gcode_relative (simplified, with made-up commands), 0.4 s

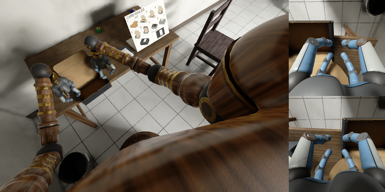R 730 -32 895, 0 0 -100, 52 86 0, 60, tips 0 -40 179, 40 0 179, 0 40 178, -40 0 179. L 662 252 893, 1 -1 -100, -86 51 -1, 49, tips 0 35 179, 34 1 178, -1 -33 178, -35 0 179. Base. Camera 88 -29 1682, 37 -20 -91, -47 -88 0

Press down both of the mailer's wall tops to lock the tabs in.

T1 G91 G1 X-0.4 Y0.4 Z-9.7 A0.0 B0.0 C0.0 S60.1
T1 M100 (index) 0.5 0.9 0.1
T2 G91 G1 X-0.1 Y0.5 Z-0.1 A0.0 B0.0 C0.0 S52.2
T2 M100 (middle) 0.4 -1.4 0.4
